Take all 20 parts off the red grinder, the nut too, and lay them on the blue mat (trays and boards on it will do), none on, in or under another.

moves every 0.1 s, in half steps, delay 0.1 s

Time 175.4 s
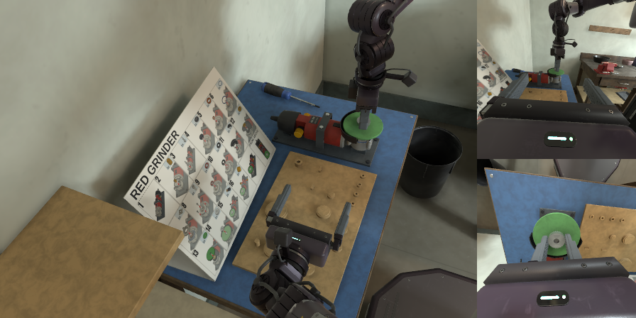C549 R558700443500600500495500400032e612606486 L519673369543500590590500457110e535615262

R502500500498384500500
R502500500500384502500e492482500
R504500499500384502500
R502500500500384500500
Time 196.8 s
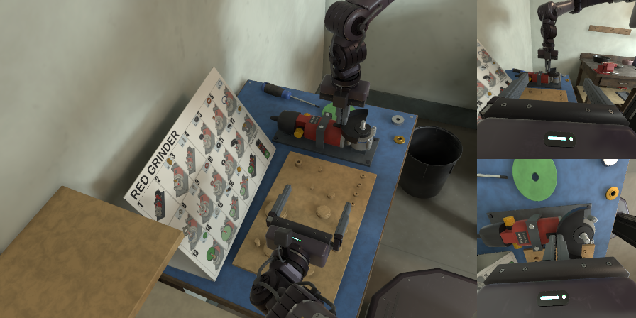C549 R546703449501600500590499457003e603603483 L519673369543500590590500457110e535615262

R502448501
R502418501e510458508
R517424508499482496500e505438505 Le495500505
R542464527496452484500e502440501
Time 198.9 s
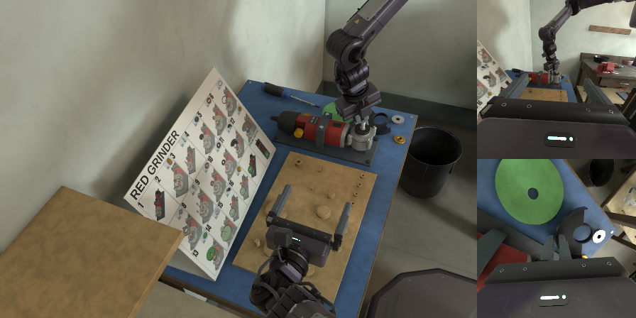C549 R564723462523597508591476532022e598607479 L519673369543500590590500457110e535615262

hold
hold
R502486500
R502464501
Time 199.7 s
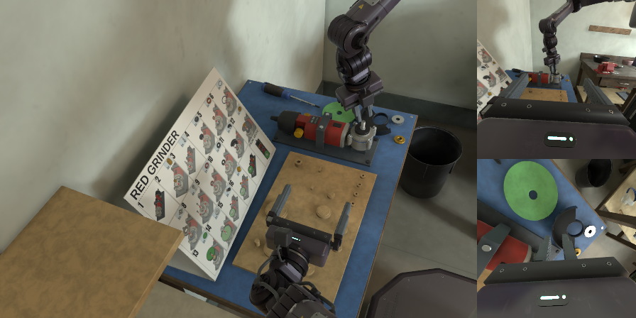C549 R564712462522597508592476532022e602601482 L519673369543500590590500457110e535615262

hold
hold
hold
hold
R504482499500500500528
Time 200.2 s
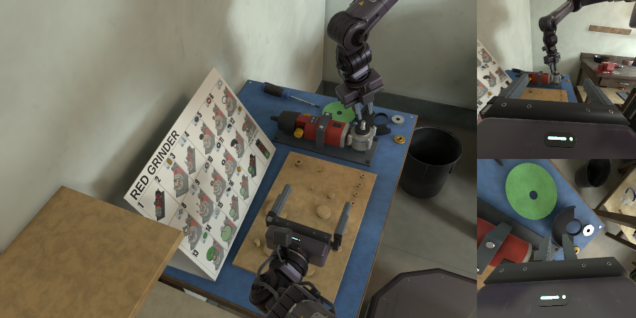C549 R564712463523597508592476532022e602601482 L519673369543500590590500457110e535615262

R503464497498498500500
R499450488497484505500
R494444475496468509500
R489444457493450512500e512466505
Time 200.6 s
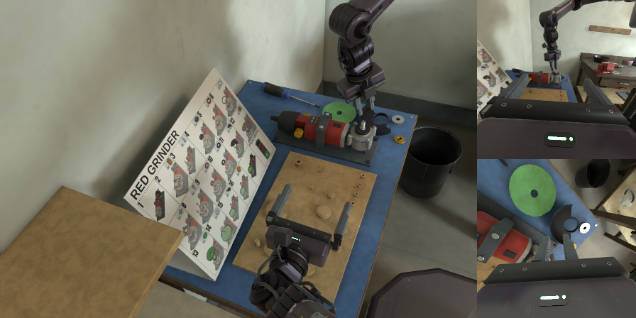C549 R563704461519598509589479540039e605596484 L519673369543500590590500457110e535615262

R486450444489436515500e512464505
R485462440485430516500
R485476440483432515500
R490510453486448510500
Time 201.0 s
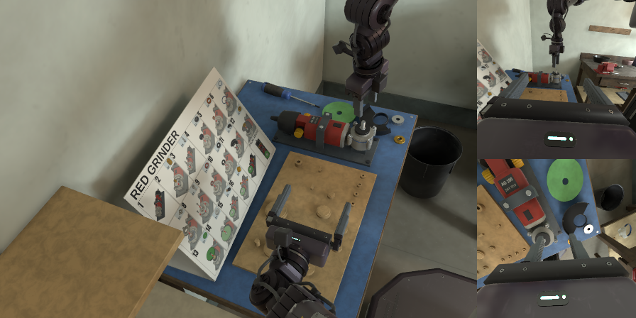C549 R560694448505600505561493579050e608590485 L519673369543500590590500457110e535615262

R495542470491468506500
R500550485495484503500
R501540498
R502530500
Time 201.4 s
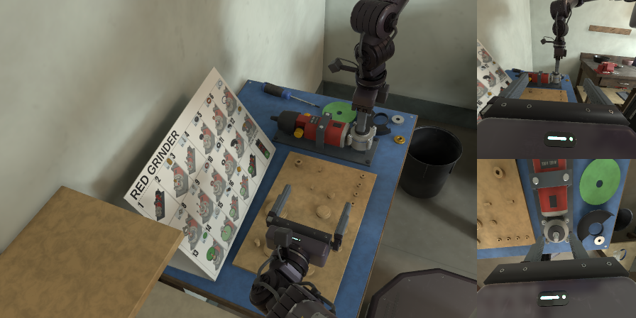C549 R558702443500600500543500590050e606595485 L519673369543500590590500457110e535615262

R504522501
R504512501
hold
hold
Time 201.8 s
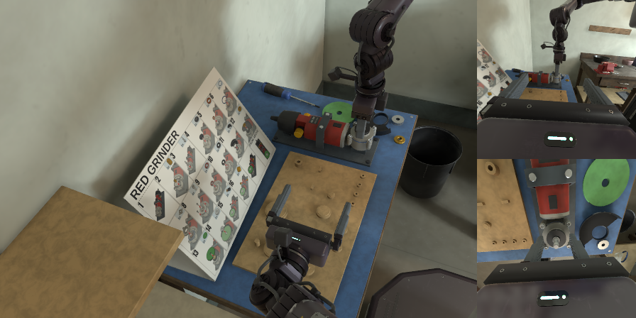C549 R558706443500600500543500590050e606597484 L519673369543500590590500457110e535614262

hold
R502498500500500500460
R502498500500500500460
R502498500500500500460
R502500500500500500460
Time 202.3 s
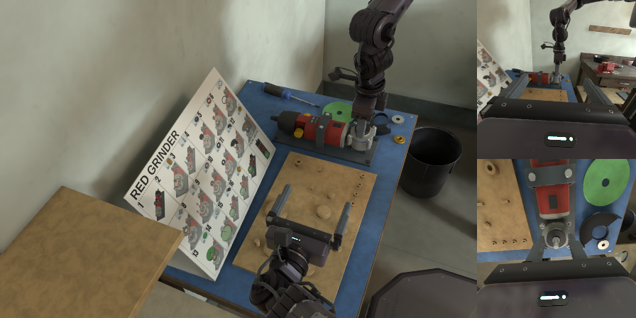C549 R558706443500600500543500590038e606597484 L519673369543500590590500457110e535615262

R502500500500500500490
R502500500500500500490
R502490501500500500490
R502474501
R500452500e505472503 Le499504502
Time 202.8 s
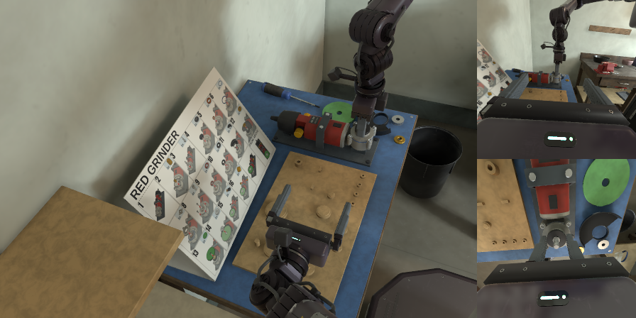C549 R558705443500600500543500590038e606596485 L519673369543500590590500457110e535615262

R502430500
R497430478500508500500
R483448442500524498500
R474480414500536498500
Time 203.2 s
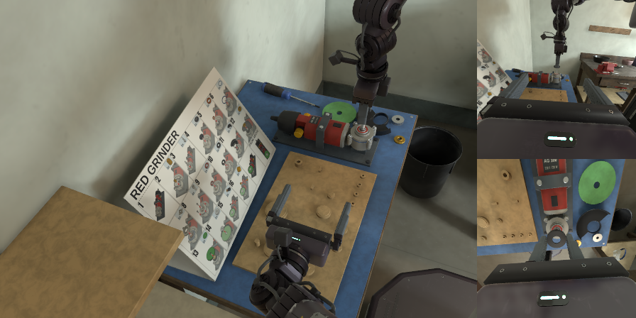C549 R557691440500600500548500588038e604590484 L520673369543500590590500457110e535615262

R468512397500542500500
R467534393500544500500e402532438
R469544394500546500500
R472552396500544502500
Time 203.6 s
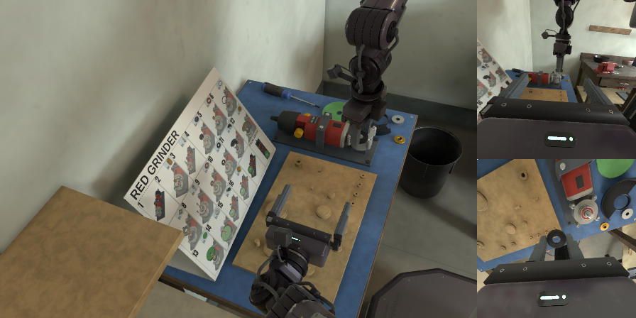C549 R551694420501600500570500572038e589594475 L519673369543500590590500457110e535615262

R473558400500542502500
R475562409500540502500
R476568420499534502500
R482568438499526502500
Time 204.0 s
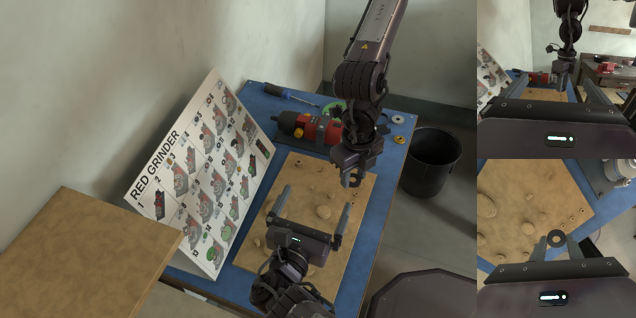C549 R543708396501600500590499543038e572610454 L519673369543500590590500457110e535615262

R491560465500516500500
R499548488e494524475
R502536500
R502520501499500502500
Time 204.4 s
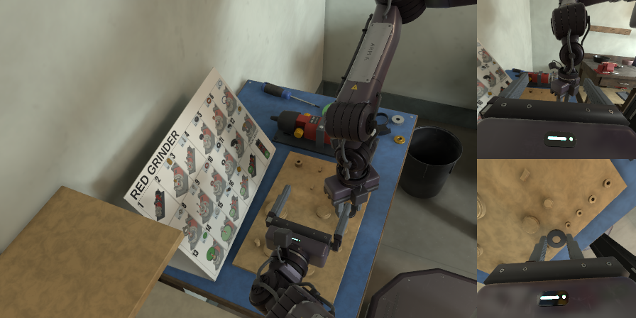C549 R541721388501600500594499533038e570617446 L519673369543500590590500457110e535615262

hold
hold
hold
R502498501500500500510
hold
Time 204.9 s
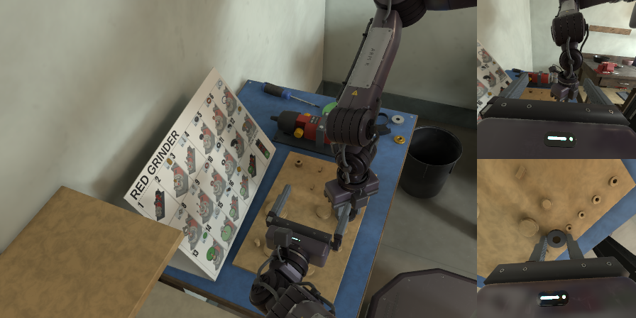C549 R541723389500600500594500533038e570617447 L519673369543500590590500457110e535615262

hold
hold
R502496501
R502476501
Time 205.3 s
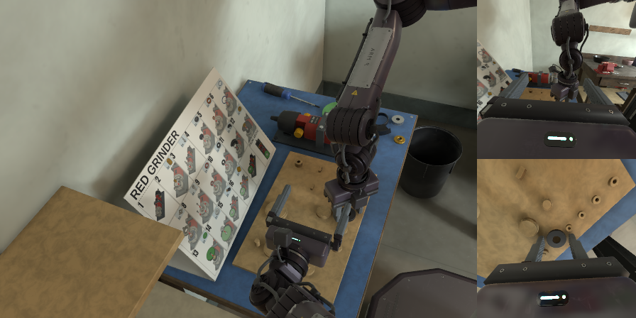C549 R541723389500600500594500533048e570617447 L519673369543500590590500457110e535615262

R503454505500498500500
R512436530500488500500
R521426559500476500500
R527428584500466500500
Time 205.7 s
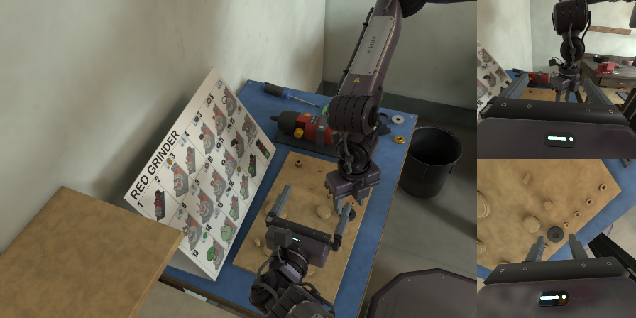C549 R542712393500600500592500539048e572609455 L519673368543500590590500457110e535615262

R533436599500460500500e552432582
R537444606500456500500
R538452608500454498500
R538460610500454498500
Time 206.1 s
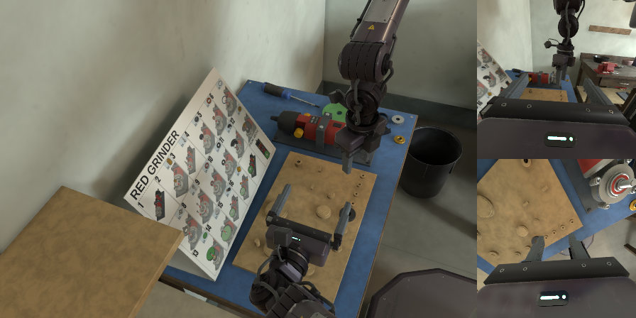C549 R549698415500600500575501566048e587595473 L519673369543500590590500457110e535615262

R539470614500452500500
R537496606500456500500
R531522591502462500500
R518544555502476500500e523510511
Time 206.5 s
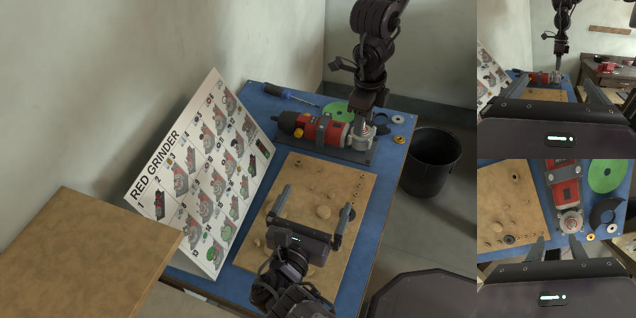C549 R557695438500600499549501587048e606591484 L520673369543500590590500457110e535615262

R506556517e491522498
R502548500e482520494
R501530498
R502512500
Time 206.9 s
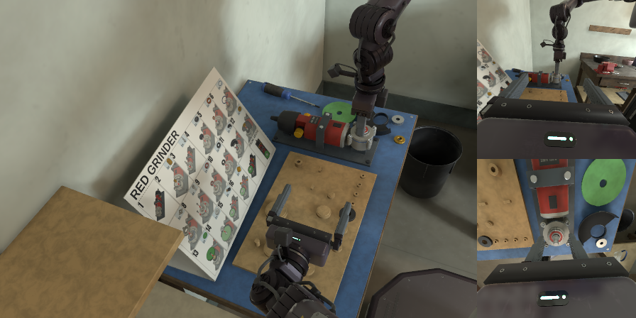C549 R558705443500600500543500590048e604595484 L519673369543500590590500457110e535615262

hold
R504500501
hold
hold
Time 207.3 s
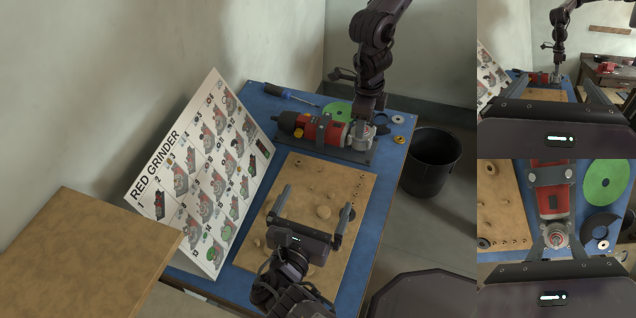C549 R558706443500600500543500590048e604595484 L520673369543500590590500457110e535615262

hold
R500498500500500500460
R502498500500500500460
R502498500500500500460
hold
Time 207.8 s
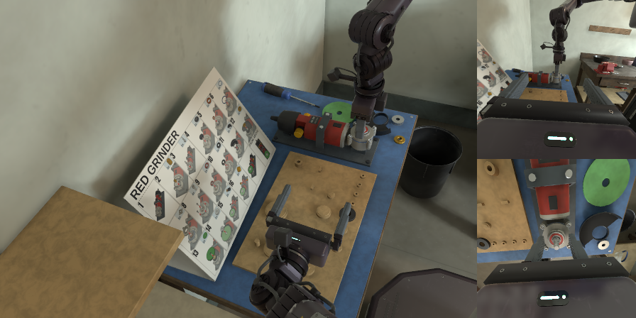C549 R558706443500600500543500590048e604595484 L519673369543500590590500457110e535615262

R502500501500500500465
hold
R502492500
R502476500
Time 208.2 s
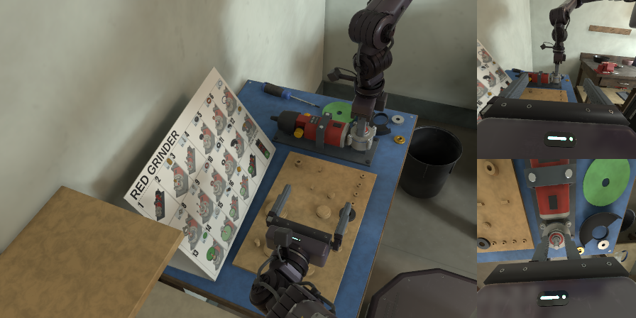C549 R558706443501600500543500590030e604595484 L519673369543500590590500457110e535615262

R500454500
R502432500
R507432486
R514450457
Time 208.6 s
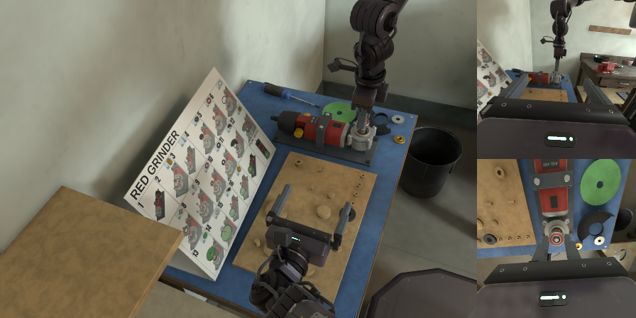C549 R558695443500600500543500590030e608590485 L519673369543500590590500457110e535615262

R518486432500500500500
R519530413
R522560408e425538463
R521572412
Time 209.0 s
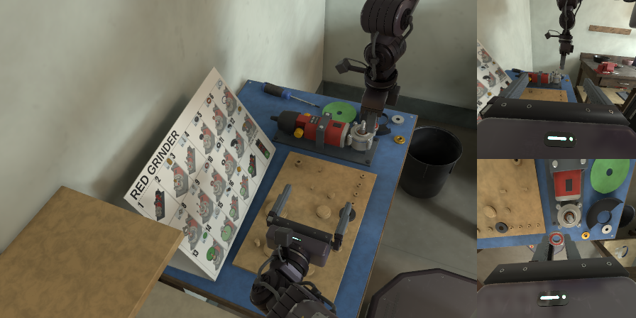C549 R562696427500600500543500590030e596594479 L520673369543500590590500457110e535615262

R520580423
R519586435
R515578455
R509564477
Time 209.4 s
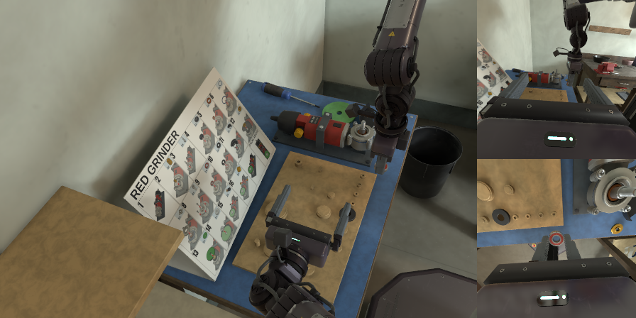C549 R565714410501600500543500590030e585608470 L519673369543500590590500457110e535615262

R504548493
R504534501
R502520501
hold
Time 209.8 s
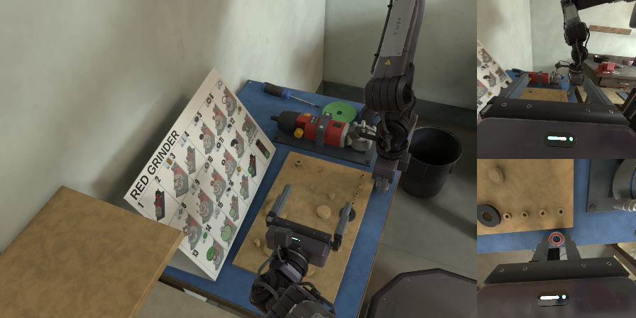C549 R566724409500600500543500590030e584613468 L519673369543500590590500457110e535615262

hold
hold
R500500502500500500522
hold
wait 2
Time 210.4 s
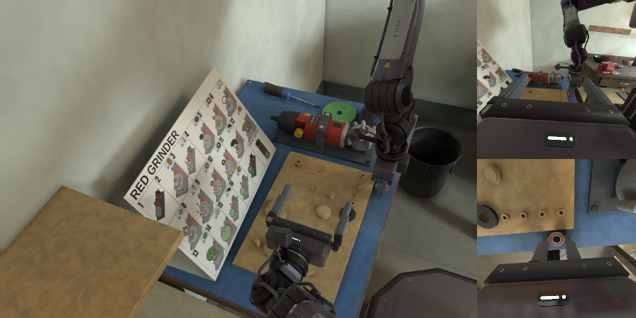C549 R566724409500600500543500590030e584613468 L519673369543500590590500457110e535615262

hold
hold
hold
hold
R504486501e496486501 L511498501
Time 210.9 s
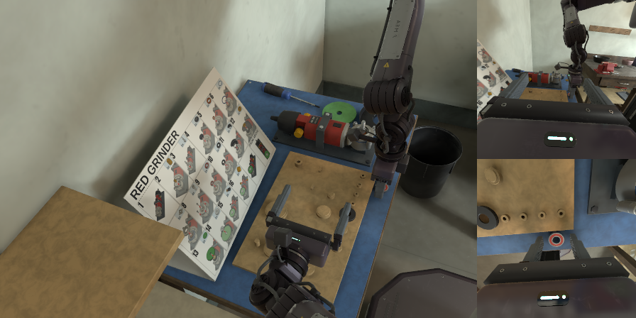C549 R566724409500600500543500590052e584613468 L519673369543500590590500457110e535615262

R502466501 L524500504
R499442504 L534500506
R497418513 L543502506
R488412536500502500500 L547502505
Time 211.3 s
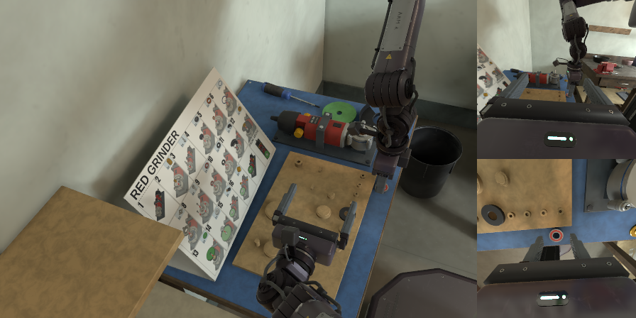C549 R565715409500600500543500590052e585605471 L524673370543500590590500457110e536614261

R478422567 L551502506
R467436591500504500500 L551502508
R461454600500504500500 L552502510
R458468605500504498500e546466526 L553504507
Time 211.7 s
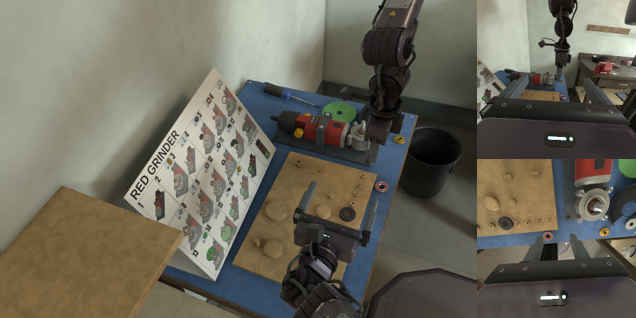C549 R559699425500600500545500589052e597594480 L535674371543500590590500457110e538614259

R457476608500506500500e537472517 L553504505
R457482608500506500500 L549502506
R457486610500504500500 L547500507
R458490612500504500500 L541500506
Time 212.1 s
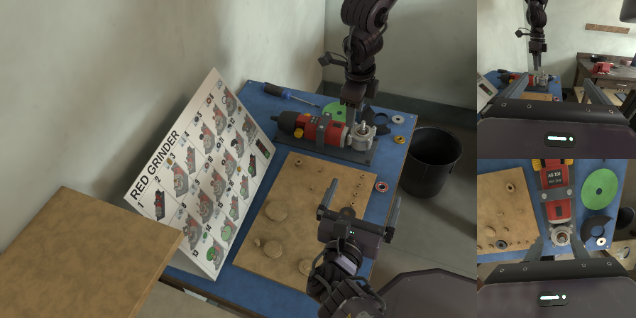C549 R549694449500600499549500587052e605589484 L546675372543500590590500457110e539614258

R457496610502506500500 L534502504
R457498610502506501500 L523502502
R457500610500504502500 L512500499
R458502605500504500500e463502483
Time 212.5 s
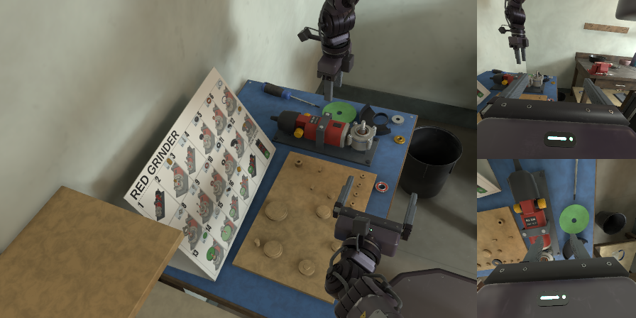C549 R539693473500600500552500585052e604590483 L552676373543500590590500457110e539615257

R460502597502506500500 L502500500
R467502581
R478504559500502502500
R488500534500502502500
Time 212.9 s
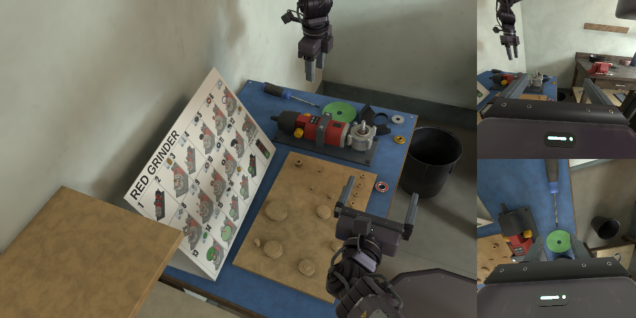C549 R531695493501600499554500584052e596591480 L552676373543500590590500457110e539615258

R497498513
R502498501
hold
L502498500
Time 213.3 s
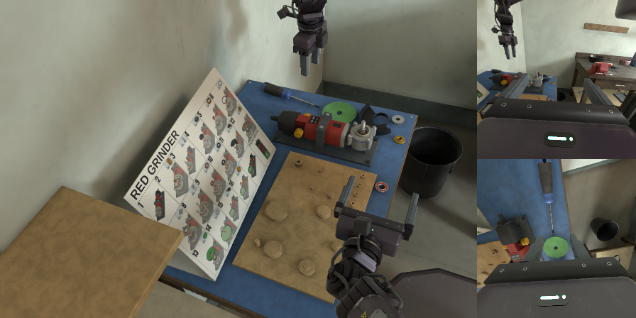C549 R530695496500600500555500583052e595592479 L552676373543500590590500457110e539615258

hold
hold
B506500500
B516500500
B527500500
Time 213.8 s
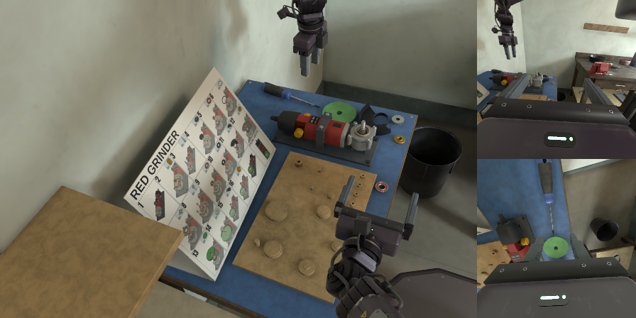C549 R529694497500600500555500583052e592592480 L551675374543500590590500457110e537615259

B535500500
B540500500
B541500500
B538500500
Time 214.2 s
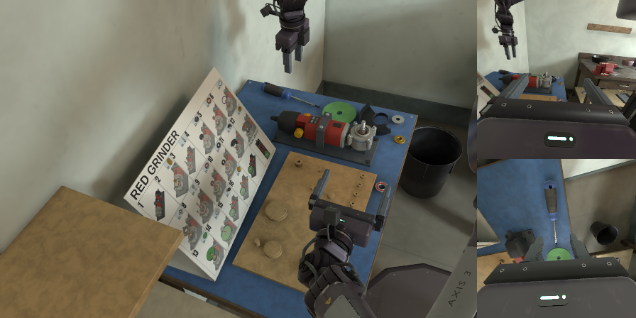C549 R514695504500600500555500583052e577592487 L535676381543500590590500457110e521615266

B532500500
B523500500
B512500500
hold
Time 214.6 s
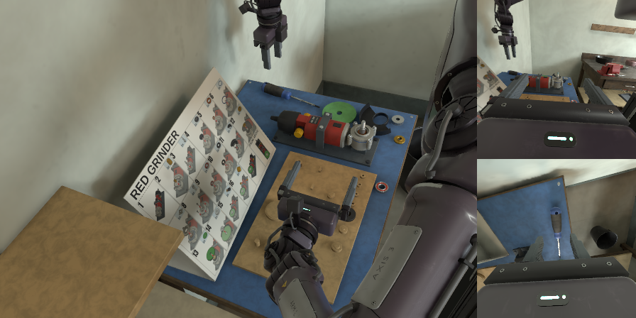C549 R503695509500600500555500583052e569591492 L525676386543500590590500457110e513614270

hold
hold
hold
hold
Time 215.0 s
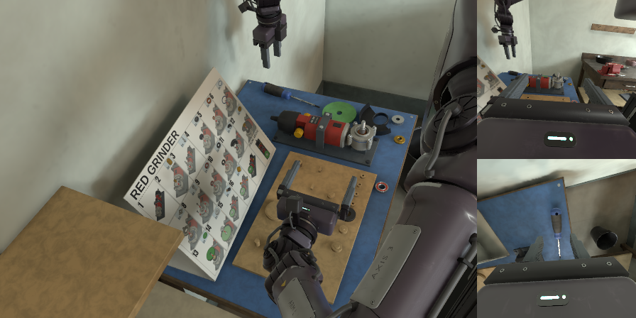C549 R503694509500600500555500583052e568592492 L526675386543500590590500457110e512614270

hold
hold
hold
hold
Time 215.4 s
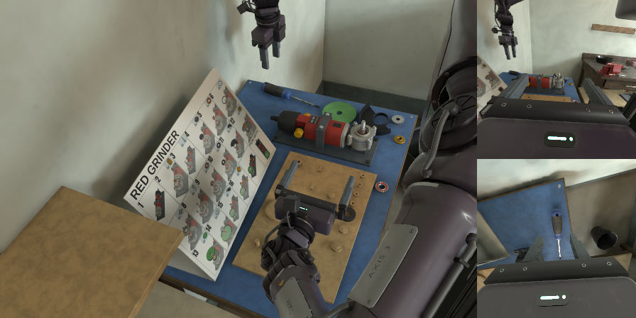C549 R502695509500600500555500583052e568592492 L524676386543500590590500457110e512614270

hold
R504520499
R504542499
R506560499
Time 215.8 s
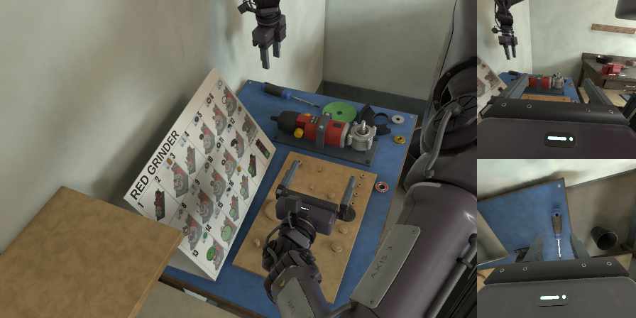C549 R503698509500600500555500583052e567594491 L525676386543500590590500457110e512615270

R506572499
R508574498
R505566497
R501558498
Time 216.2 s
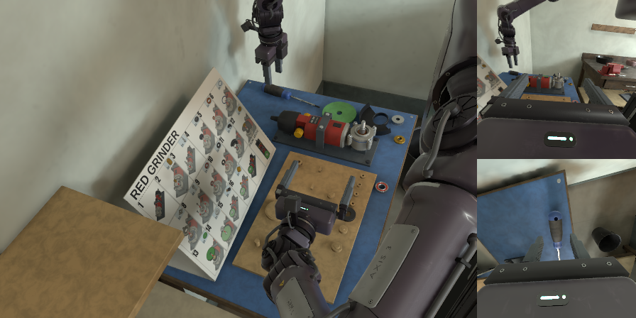C549 R504713509500600499555500583052e564604488 L525676386543500590590500457110e512614270

R502550500
R502536500
R504524499
R504512499
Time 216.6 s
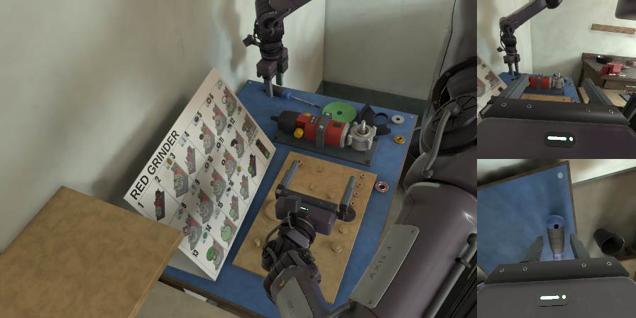C549 R503723509500600500555500583052e561611485 L525676386543500590590500457110e512614270

hold
hold
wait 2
R502498500500500500460
R502498500500500500460
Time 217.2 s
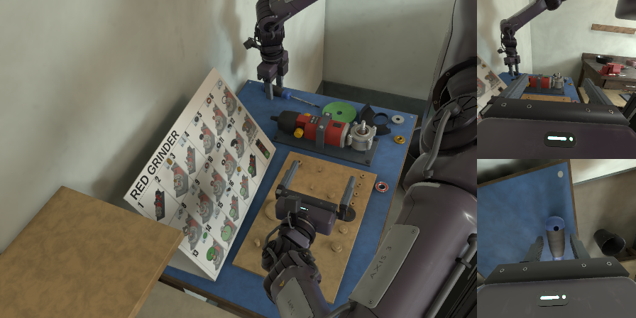C549 R503724509500600500555500583052e561611485 L525676386543500590590500457110e512614270

R504498499500500500460
hold
hold
R503498497500500500460
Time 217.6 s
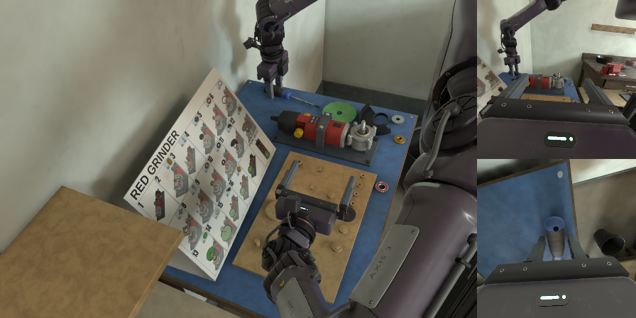C549 R504724509500600500555500583033e561611485 L525676386543500590590500457110e512614270

R503498497500500500467
hold
R502488500
R502470500e510490506
